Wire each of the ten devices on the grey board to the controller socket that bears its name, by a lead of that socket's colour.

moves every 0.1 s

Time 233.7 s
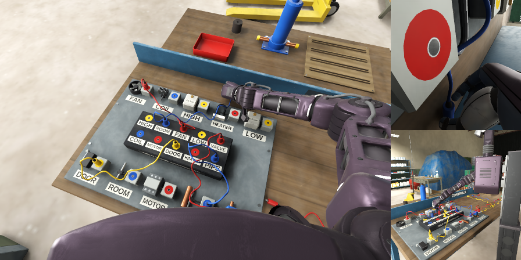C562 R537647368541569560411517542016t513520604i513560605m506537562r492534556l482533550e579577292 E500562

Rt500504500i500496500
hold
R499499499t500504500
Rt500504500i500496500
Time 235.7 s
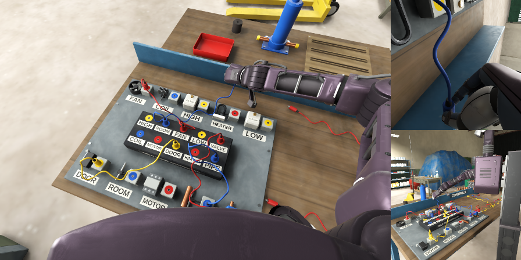C562 R537622368541569560411517542003t513528604i513551605m506537555r492534550l482533545e586563292 E500562

R499451499e507469500
R499461500m500501498r500501498l500501499e505473500
R499473500
R499486499
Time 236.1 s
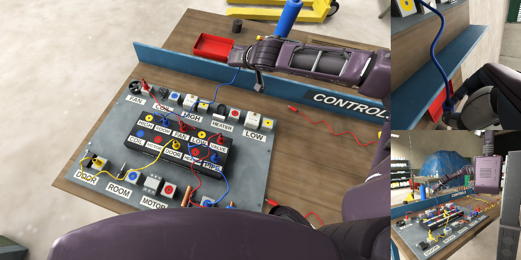C562 R537606368541569560411517541004t513528604i514551605m506538553r492534548l482534543e589552292 E500562

hold
hold
hold
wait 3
B499504500
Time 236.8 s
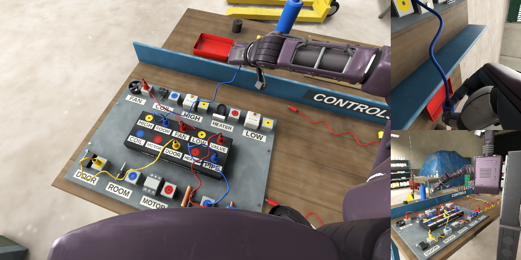C562 R537605368541569560411517542004t513528604i514551605m506538553r492534548l482535543e589551292 E500562

B496515500
B491530500
B487544500
B484553500
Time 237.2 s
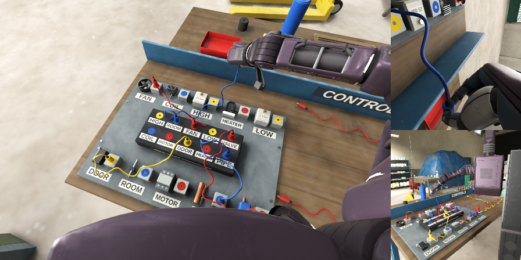C562 R536605367541569560411517541004t513528604i514551605m506538553r492534548l482535543e590551292 E500562

B483555500
B484553500
B488543500
B491531500
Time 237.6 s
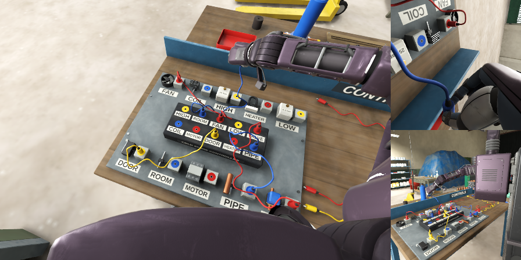C562 R538605368541569560411517542004t513528604i514551605m506538553r492534548l482535543e592551293 E500562

R502501501t502510497r500501499 B495515500
hold
hold
hold
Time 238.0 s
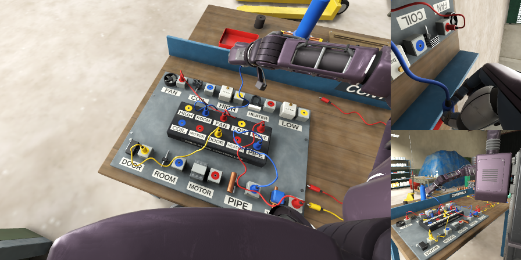C562 R537605368541569560411517542004t513528604i514551605m506538553r492535547l482535543e588551292 E500562

hold
hold
hold
hold
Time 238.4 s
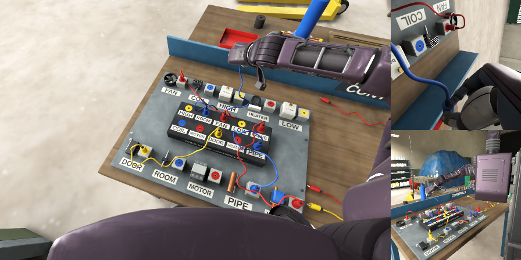C562 R537605368541569560411517542004t513528604i514551605m506538553r492535547l482535543e589551292 E500562

hold
R494499491
R487498482500500501500
R480497472497503504500
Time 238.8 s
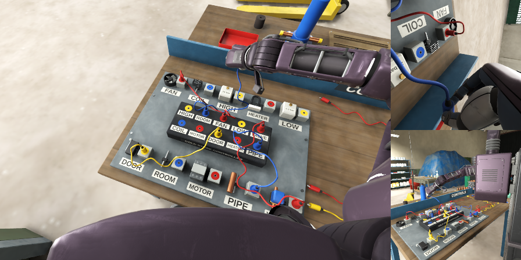C562 R534605363540570559411516542004t513528604i514551605m506538553r492535547l482535543e589552291 E500562

R476497465493506508500
R471496458489509514500
R468496454486511518500
R467497452483513521500e499505500
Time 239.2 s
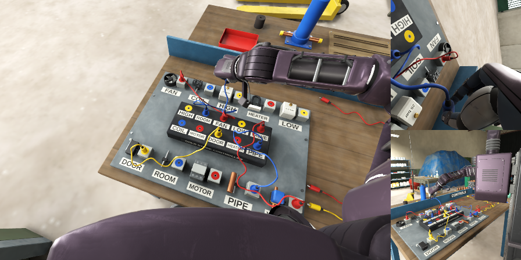C562 R521604345530586542415505552004t513528604i514551605m506538553r492535547l482535543e589554291 E500562

R467497452481514524500e500505499
R469498454481515525500
R470498455481515525500
R471499457481515524500
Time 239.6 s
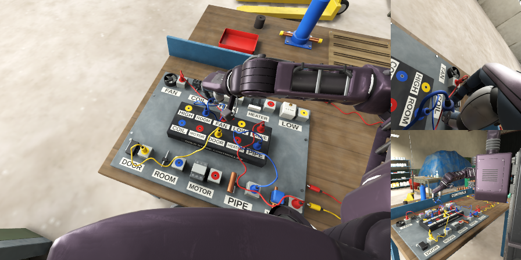C562 R508604326503599513428493569004t513528604i514551605m506538553r492535547l482535543e590558290 E500562

R471500456480515525500
R471503456480515525500
R471508456481515525500
R472517457482514523500e498539486
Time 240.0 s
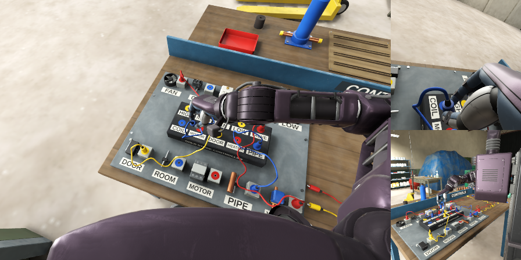C562 R495606307468594490448492585004t513528604i514551605m506538553r492535547l482535543e589569287 E500562

R474526459483513522500e496544480
R479536466485512519500
R484541474487510516500
R489541483491507512500
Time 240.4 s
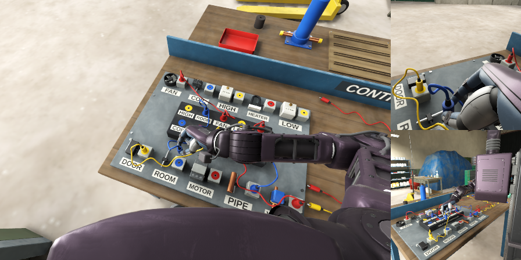C562 R486620294443579479464498593004t514528604i514551605m506538553r492535547l482535543e587587277 E500562

R492537489495504507500
R495527494498502503500
R497518497499501501500
R499509499
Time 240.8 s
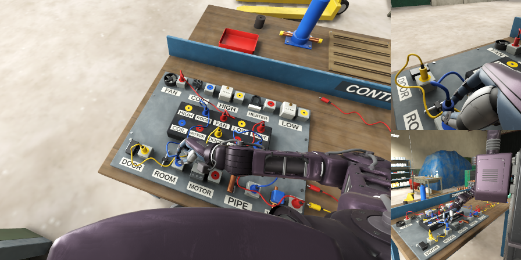C562 R485630292438576478466500594004t514528604i514551605m506538553r492535547l482535543e586595269 E500562

hold
hold
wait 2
R499501500501500498500
R499502500502500496500
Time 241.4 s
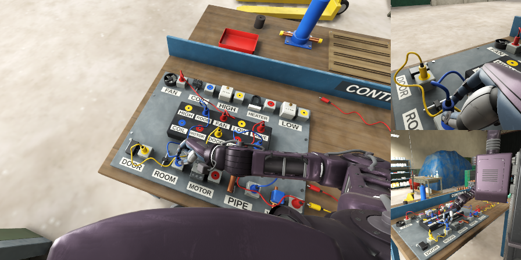C562 R485631292439576479466500594004t514528604i514551605m506538553r492535547l482535543e586595269 E500562

R498502500
R498503500
R499503500
R500503500
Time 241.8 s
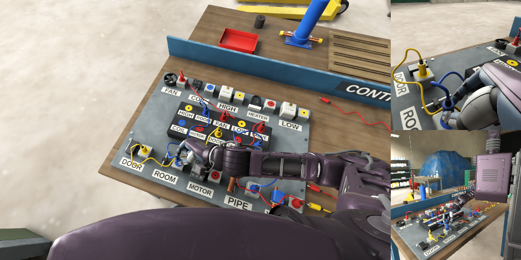C562 R485632292441578479466499594004t514528604i514551605m506538553r492535547l482535543e585596269 E500562

R500503500
R499503500501500500500
hold
hold
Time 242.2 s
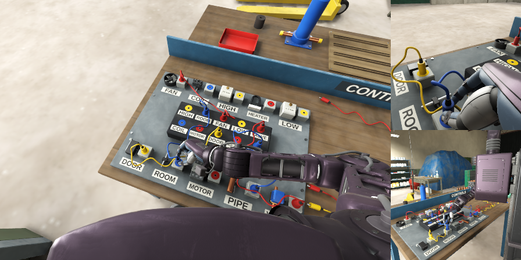C562 R485633292441578480466498594004t514528604i514551605m506538553r492535547l482535543e585597269 E500562

hold
Rt502516494i502484493m500500501r500501500
R500501499t503522491i504478490
R500503499501500500500t503523490i504478489
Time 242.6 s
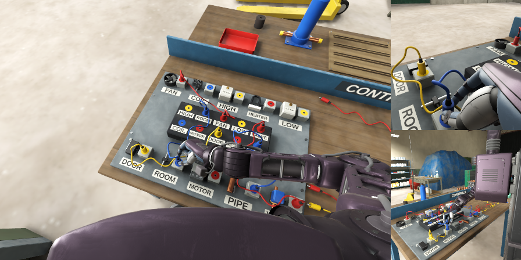C562 R485633292441578480466498594003t515528604i513550605m506538553r492536547l482535543e585597268 E500562

R499504499502500500500t501524490i504478490
R499505499m500500499
R499505499501500500500
hold
